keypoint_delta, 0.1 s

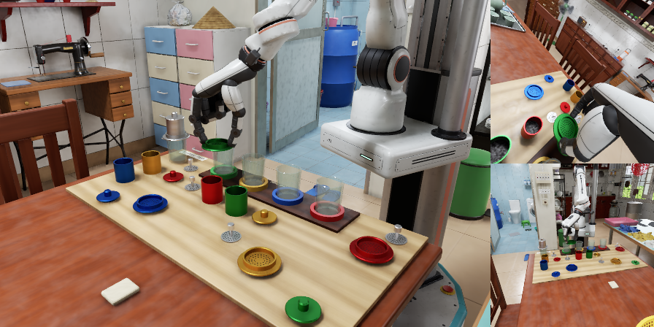R -70 301 891, -1 100 -1, -95 0 33, 33, tips 22 29 177, 21 103 178, 9 64 89, -14 60 80, -31 60 72. Camera 1189, 0 38 92, 100 1 0

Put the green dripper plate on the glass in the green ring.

R507497532485501506514501497t501510499i501490498m500500500r499500500l501499500
